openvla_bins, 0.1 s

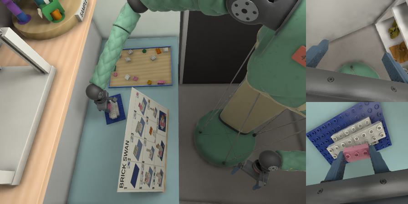R -277 31 1087, 11 40 91, 4 91 -41, 46. L 482 412 927, -22 72 66, -77 -54 33, 110. Base. Camera 1049, -11 -40 -91

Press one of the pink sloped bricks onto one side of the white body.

124 133 131 125 121 114 84 128 128 128 128 128 128 255 128 128 128
